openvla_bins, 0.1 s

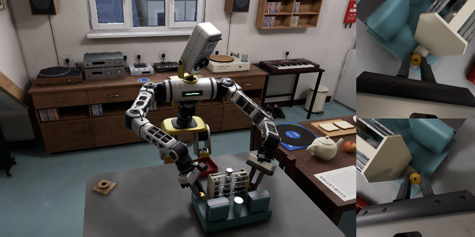R 91 312 1079, 43 88 21, -45 41 -79, 23. L 319 287 1134, -37 92 10, -69 -35 64, 23. Base. Camera 856, 1 -88 -47

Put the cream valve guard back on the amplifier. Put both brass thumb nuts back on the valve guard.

128 128 129 128 147 138 1 128 128 129 128 147 140 0 128 128 128
